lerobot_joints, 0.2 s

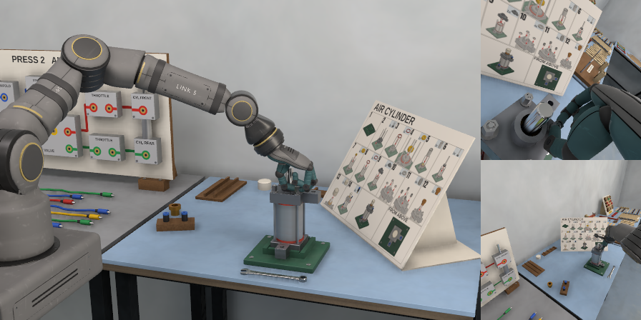R joints -3 57 -61 88 50 30 20, 474 -384 949, 17 3 -98, 10 -99 -2, 0, tips 17 29 91, 15 47 92, 6 36 54. Torso joints 582. Base. Camera -849 -770 1414, 90 35 -27, 35 -94 -2
{"j1.pos": -2.5, "j2.pos": 56.8, "j3.pos": -61.3, "j4.pos": 87.9, "j5.pos": 50.1, "j6.pos": 30.4, "j7.pos": 20.3, "grip.pos": 0, "thumb_x.pos": 16.8, "thumb_y.pos": 29.3, "thumb_z.pos": 91.0, "index_x.pos": 15.4, "index_y.pos": 47.0, "index_z.pos": 92.3, "middle_x.pos": 5.5, "middle_y.pos": 36.5, "middle_z.pos": 54.3, "t1.pos": 582.0, "forward.pos": 0.0, "left.pos": 0.0, "turn_left.pos": 0.0}

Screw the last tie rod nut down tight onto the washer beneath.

{"j1.pos": -8.0, "j2.pos": 67.6, "j3.pos": -71.8, "j4.pos": 83.4, "j5.pos": 48.3, "j6.pos": 40.1, "j7.pos": 42.8, "grip.pos": 0, "thumb_x.pos": 18.8, "thumb_y.pos": 54.0, "thumb_z.pos": 71.5, "index_x.pos": 21.4, "index_y.pos": 24.1, "index_z.pos": 71.2, "middle_x.pos": 5.5, "middle_y.pos": 36.5, "middle_z.pos": 54.1, "t1.pos": 581.5, "forward.pos": 0.1, "left.pos": 0.2, "turn_left.pos": 0.0}
